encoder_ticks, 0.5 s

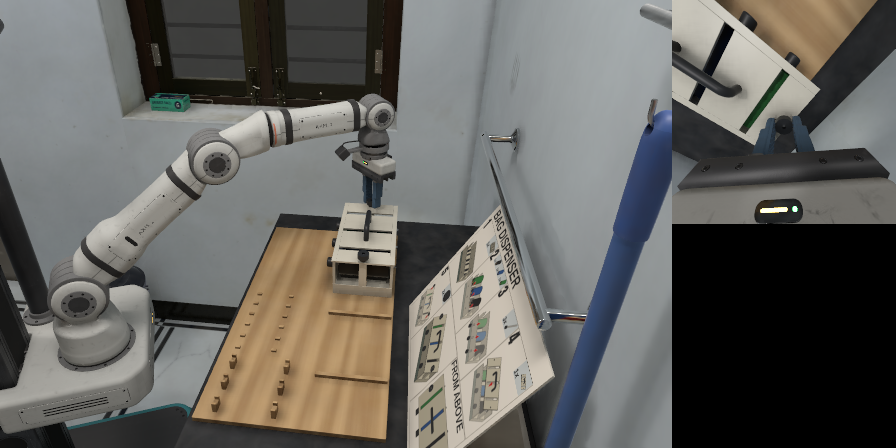R joints -5 46 43 0 91 167, 739 65 947, 0 0 -100, -32 95 0, 24. Torso joints 302. Base. Camera 337 -988 1551, 24 82 -51, 96 -28 0
1986,2568,2537,2048,3087,3947,24,302,0,0,2048

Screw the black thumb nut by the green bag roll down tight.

1987,2568,2536,2048,3089,3946,42,302,0,0,2048
